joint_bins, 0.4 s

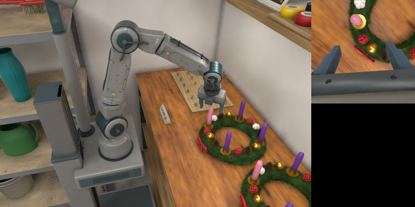R joints -19 10 -32 112 23 54 -73, 508 -23 209, 17 20 -97, 75 -67 -1, 79. Torso joints 504. Base. Camera 84 -814 909, 16 78 -61, 97 -22 -2

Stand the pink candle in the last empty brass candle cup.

128 104 115 138 103 125 188 255 128 128 128 128
